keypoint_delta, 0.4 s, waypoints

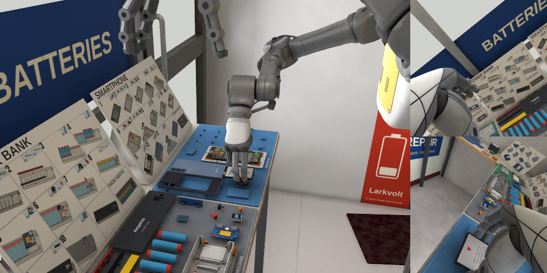R 101 559 944, 6 100 -1, -26 1 -97, 56, tips 13 14 134, 26 86 135, 7 87 135, -11 46 60. L -37 118 542, 0 100 0, 96 0 -27, 104, tips 9 10 133, 25 -112 135, 6 -113 135, -11 -113 131. Base. Camera 1464, 0 43 90, 100 1 0

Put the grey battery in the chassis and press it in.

R504500587498499489508500516t501509499i499495499m500496499r500499500 L500500500500500500500500499 B500500500
